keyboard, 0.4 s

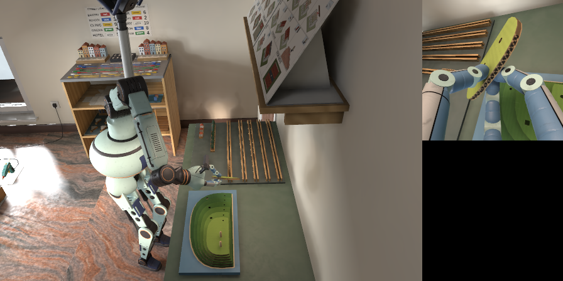R -22 895 1001, 79 47 40, -11 75 -66, 1, tips 0 -13 145, 4 4 146, -6 4 145. Base. Camera 1909, -3 57 82, 100 6 0

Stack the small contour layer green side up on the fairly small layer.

> a13 f11 s77 i11 e12 l4 z29
